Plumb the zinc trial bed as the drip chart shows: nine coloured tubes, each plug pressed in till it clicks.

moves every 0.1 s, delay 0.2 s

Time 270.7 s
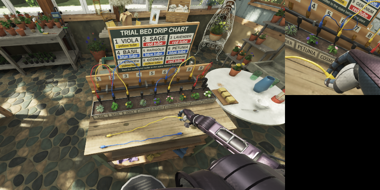C548 R559657338471595515501484599008t513531604i519551605m505552605r491536547l482535542e600597252 E483549

B500498500
B500492500
B501484500
B502476500
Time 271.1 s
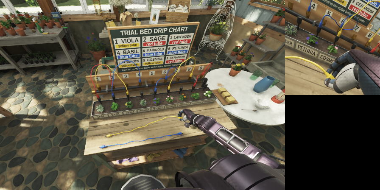C548 R559657339471595515501484599008t513531604i519551605m505552605r491536547l482535542e600597252 E483549

B502468500
B502462500
B502456500
B502452501
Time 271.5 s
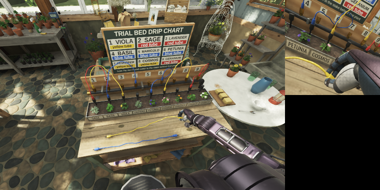C548 R559657339471595515501484599008t513531604i519551605m505552605r491536547l482535542e599597252 E483549

B503447501
B503444500
B503442500
B503440500
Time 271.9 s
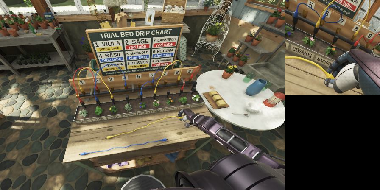C548 R559657339471595515501484599008t513531604i519551605m505552605r491536547l482535542e598597252 E483549

B503439500
B503441500
B503443501
B503446501
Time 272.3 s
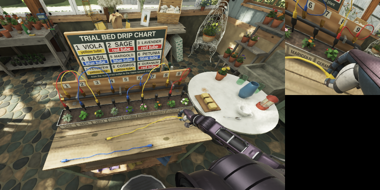C548 R559657338471595515501484599008t513531604i519551605m505552605r491536547l482535542e597597251 E483549

B502450500
B502455500
B502461500
B502467500
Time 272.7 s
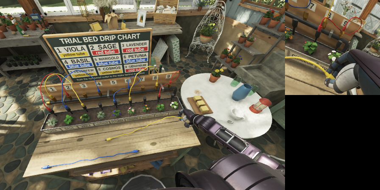C548 R558657338471595515501485599008t513531604i519551605m505552605r491536547l482535542e597597251 E483549

B501474500
B501482500
B501489500
hold
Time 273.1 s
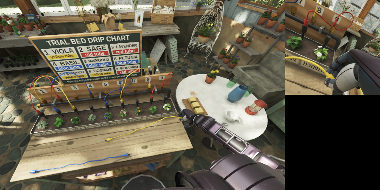C548 R558657338471594515501485599008t513531604i519551605m505552605r491536547l482535542e598597251 E483549

hold
hold
hold
hold
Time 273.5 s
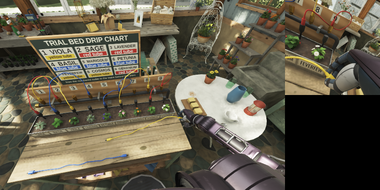C548 R559657338471595515501484599008t513531604i519551605m505552605r491536547l482535542e600597252 E483549

hold
hold
hold
R499498500501501502500
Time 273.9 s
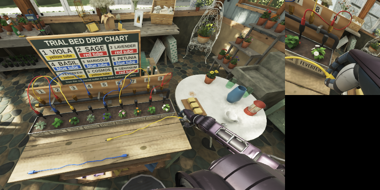C548 R559657338471595515501485599008t513531604i519551605m505552605r491536547l482535542e600597252 E483549

R499496500501501503500
R499495500501501504500
R499494501501502505500
R499491501503503509500
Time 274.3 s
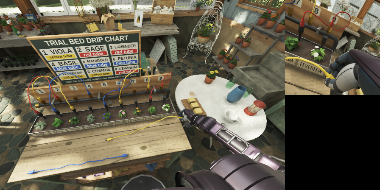C548 R559656339469594516502484599008t513531604i519551605m505552605r491536547l482535542e600597252 E483549

R499488502504504513500
R499485503505505517500
R499485504505506518500
R499485505506507518500
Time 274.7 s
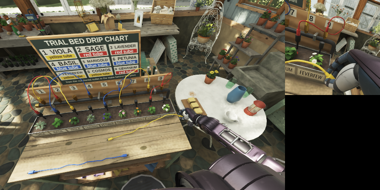C548 R558653339459589521508481598008t513531604i519551605m505552605r491536547l482535542e601596250 E483549

R498486506505507518500
R497486508506506518500
R497487509506506518500
R497489511506506519500
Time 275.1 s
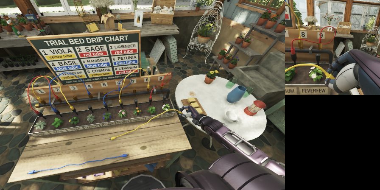C548 R558646341441575531522478595008t513531604i519551605m505552605r491536547l482535542e600596247 E483549

R496490513505506519500
R496492516505506518500
R495493518505506518500
R493494522506506518500
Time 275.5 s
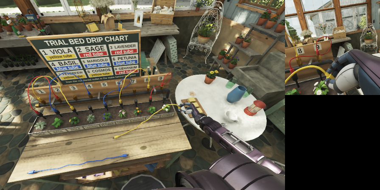C548 R556641347426552543537478590008t513531604i519550605m505552605r491536547l482535542e599598249 E483549

R491496525505506518500
R489499529505507518500
R486501532505507517500
R479503536505506515500
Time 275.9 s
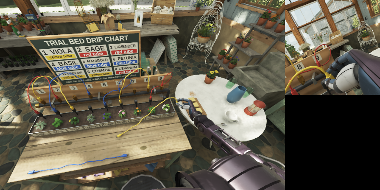C548 R554638356420529552549483585008t513531604i519550605m505552605r491536547l482535542e595603255 E483549

R473506538503504511500
R473509535502502507500
R476511529
R484512519500501501500
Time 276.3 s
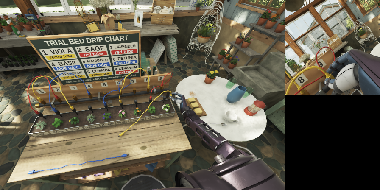C548 R545639371420510559557488581008t513531604i519550605m505552605r491536547l482535542e584611266 E483549

R491511511
R496507504
hold
hold
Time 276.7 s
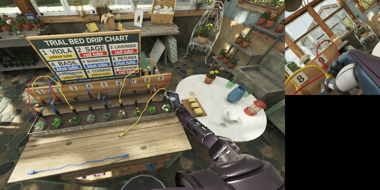C548 R540644378420508559558489580008t513531604i519550605m505552605r491536547l482535542e575614276 E483549

hold
hold
hold
R500499498
hold
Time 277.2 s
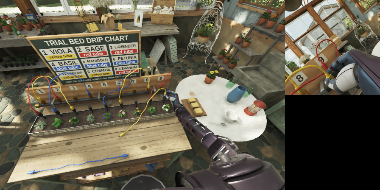C548 R540644378420509559558489580008t513531604i519550605m505552605r491536547l482535542e574614277 E483549

hold
hold
R499502499
R499505498501500501500
R499506498
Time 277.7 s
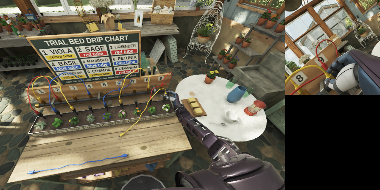C548 R540644378420509559558489580008t513531604i519550605m505552605r491536547l482535542e574614277 E483549

R499506499
R499504500
R499505499
R499504499
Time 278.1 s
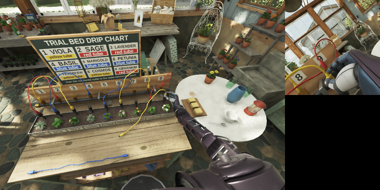C548 R540646378420507560559489580008t513531604i520550605m505552605r491536547l482535542e573614277 E483549

hold
hold
hold
hold
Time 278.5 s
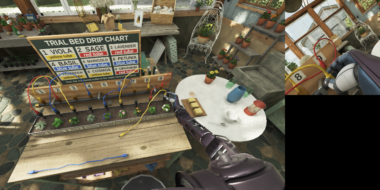C548 R540647378420507560559488580008t513531604i520551605m505552605r491536547l482535542e573614279 E483549

R498504499t502521491i498490496m500489495
R498506498t502523489i498489495m500488494
R498508498i498488495m500487494
R498508498
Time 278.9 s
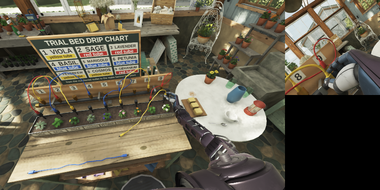C548 R540647378420507560559488580007t514531604i520551605m505552605r491536547l482535542e573614279 E483549

R498509498
R497510498
R497512498
R497513498
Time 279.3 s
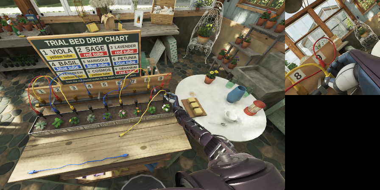C548 R540648378420506560559488580007t515533603i520552605m507553605r491536547l482535542e572615280 E483549

R497511499
R498513498
hold
hold
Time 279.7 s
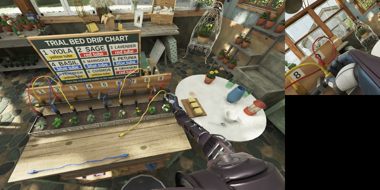C548 R540650378420505560559487580007t515533603i521553605m507553605r491536547l482535542e570615281 E483549

hold
R498505499
R498500499t500516493i497489496m498489495
R499500499t500505498i499496499m499496499
Rt501499500i501502500m500501500
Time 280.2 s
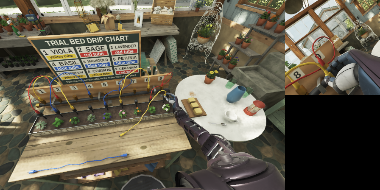C548 R540650378420506560559487580007t516534603i521553605m507554606r491536547l482535542e570615281 E483549

R498501499t501497500i501504500m501503500
hold
hold
R500499498t500497500i500503500m500503500
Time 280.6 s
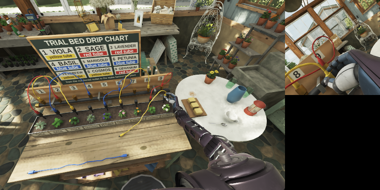C548 R540649377420507560559488580011t516532603i522555605m507556606r491536547l482535542e572615279 E483549

R506497493
R514493485500500499500t500497500m500501500
R520489474500499498500t498496501i499499500m499499500r500500501l500499501
R521486465500497496500t498495501r500498505l500498504
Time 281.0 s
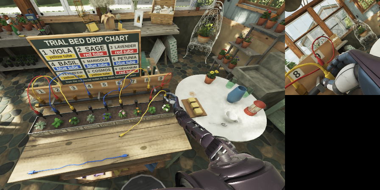C548 R541649375420508559559489580018t516528603i522559605m507559606r491536547l482535542e573615277 E483549

R516484456499495493500t497495501i499498500m498498499r500499504l500499503
R509482451499493489500i499499500r500499505l501499505
R498485453499490486500m499499500r500499504
R489489460499489484500l501500503
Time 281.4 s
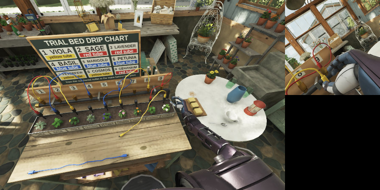C548 R549644361418514556554486583022t514523604i521558605m506558605r491535551l481533546e585611265 E483549

R482493468499488483500r500500502
R478496474499488482500r500500501l500500501
R474498479499488482500r500500501
R470499481498488482500
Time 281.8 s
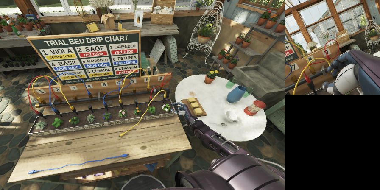C548 R545640346416534543537477590022t513522604i520557605m505557605r491534555l482533549e595603253 E483549

R467500483498489483500
R464501484498489482500
R460502486499488483500
R456502487498488482500
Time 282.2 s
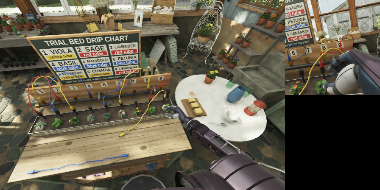C548 R534641338422555530517473595022t513522604i520557605m505557605r491534555l482533550e595603248 E483549

R453503489498488482500
R451503490498489482500
R449505490498489483500
R448506490498489483500
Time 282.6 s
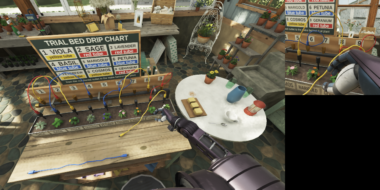C548 R517643332434573516495473596022t513522604i520557605m505557605r491534555l482533550e588611249 E483549

R447507490498489482500
R446508491498488482500
R446510492498488482500
R447513492498489482500
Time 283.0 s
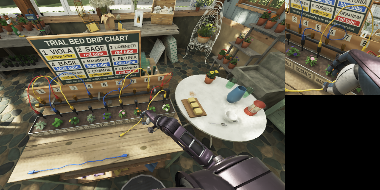C548 R497646328452587506474480595022t513522604i520557605m505557605r491534555l482533550e575620256 E483549

R450517492498489482500
R455521493498489483500
R464527495499490485500
R474531496499491487500
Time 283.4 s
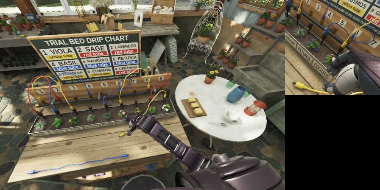C548 R478652325475597498456491589022t513522604i520557605m505557605r491534555l482533550e556626267 E483549

R485529497499494491500
R493522498499497495500
R498512499
R499505499
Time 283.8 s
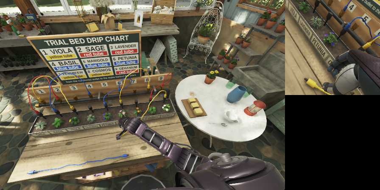C548 R469664323491599494446500584022t513522604i520557605m505557605r491534555l482533550e545626272 E483549

hold
hold
hold
R497509498501499500500t500502500i500499500m500498500
R495519496t500507498i499496499m500496498r500500499l500500499
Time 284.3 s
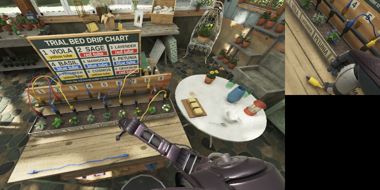C548 R469666323492599494446501584022t513522604i520557605m505557605r491534555l482533550e543627272 E483549

R494525495t500502500i500499500m500498500r500499500l501500500
R495525496t500507499i500497500m500496499r500500499l500500499
R496522497t500499500i500501500m500500501r500500501l500500501
R497518498t500506499i499496499m500497499r500500499l500500499
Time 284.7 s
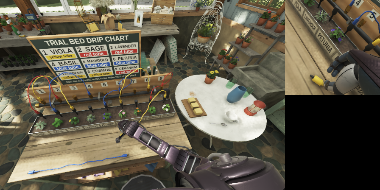C548 R468672322492599495445500584016t513526603i520555605m505554604r491534555l482533549e542627271 E483549

R498513499t500496501i500500501m500502500r500500501l500500501
R498509499
R498505499i501501500m500502501
hold
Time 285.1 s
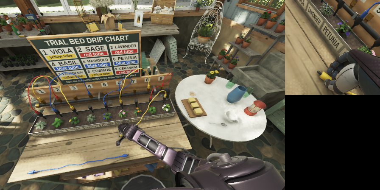C548 R467679322492599495445500584011t513529603i519553605m505552604r492534555l482533549e540628269 E483549

hold
Rt500505500i500496500m500496500
Rt500505500
Rt500505500i500496500m500496500
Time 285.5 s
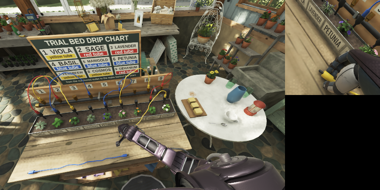C548 R466680322492600495445500584017t513525604i520554605m505554605r492534556l482533550e540628269 E483549

Rt500502499i499499500m500499500
Rt501509497i499497499m500497499r500500498l501500499
Rt501515495i499494498m500494498l501500498
Rt501516494i499492497m500493497r500500497
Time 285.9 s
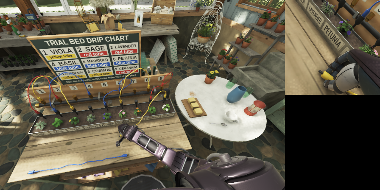C548 R466680322491599495445500584012t513527605i520551605m505551605r492534556l482533550e540628269 E483549

Rm500492497l501500498
Ri498492497r500500498l501500498
Rr500500498l501500498
Rr500500498l500500498
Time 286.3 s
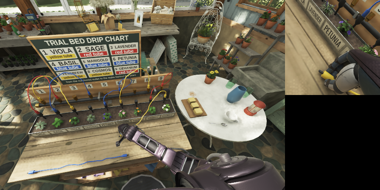C548 R466680322492600495445500584009t513529604i520551605m506551605r492534553l483533548e540628269 E483549

hold
R499496500t502515495r500500498l500500498
R499487499502499499500e504499503
R499477499505498497500e504499504
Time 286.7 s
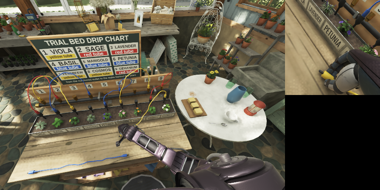C548 R466680322492600495445500584009t513529604i519551605m506551605r492533551l482533546e540628269 E483549

R499470499508497493500r500501498l500501499
R498467499511496490500
R497467498513495489500
R497471498514495489500
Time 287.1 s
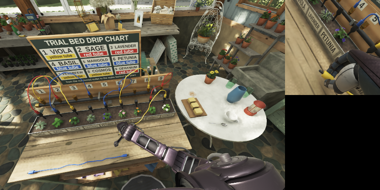C548 R466671322498600502443497582009t513529604i519551605m506551605r492534548l482533544e541628270 E483549

R498475498513495489500
R498481498511496490500
R498486498509497492500
R498491498506498495500
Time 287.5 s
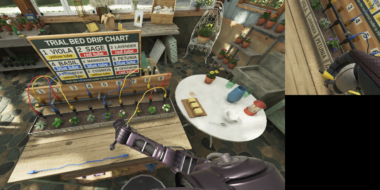C548 R466660322511597521436491576009t513529604i519551605m506551605r492534548l482534544e539627271 E483549

hold
hold
hold
hold
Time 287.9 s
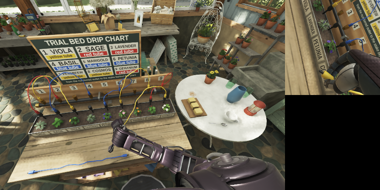C548 R466657321517595528434490574009t513529604i519551605m506551605r492534548l482534544e538627271 E483549

hold
R499500500
R499501500
hold
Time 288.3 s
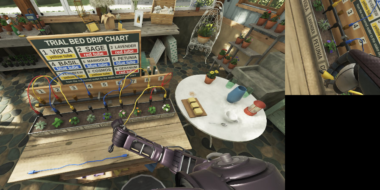C548 R466657321517595528434490574009t513529604i519551605m506551605r492534548l482534544e538627271 E483549

Rt501515495i500493498m499492496r500501499l500501499
hold
hold
hold
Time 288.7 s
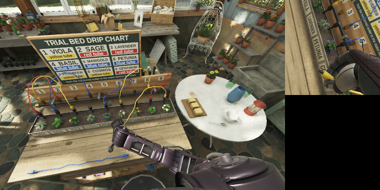C548 R466657322517595528434490574009t513529604i520551605m506551605r492535547l482534543e538627271 E483549

B500504493
B500512478
B501522460
B501530446
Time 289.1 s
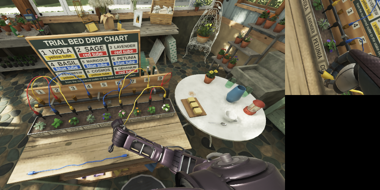C548 R466657321516595528434490574009t513529604i521550605m505550605r492535547l482535543e537627271 E483549

B502534439
Rt501514495i498494498r499501500l500501500 B502534440
R501500501t501510497i499496499m499494498 B501529448
B500520463
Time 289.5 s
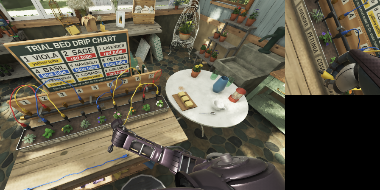C548 R466657322517595528434490574009t513529604i521550605m505550605r492535547l482535543e538627273 E483549

B500509482
hold
hold
hold
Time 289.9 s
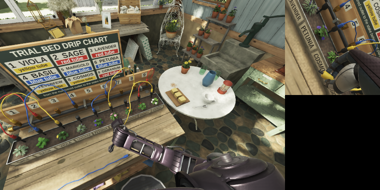C548 R467657322517595528434490574010t513528604i521551605m505551605r491536547l481536543e539627272 E483549

hold
hold
hold
hold
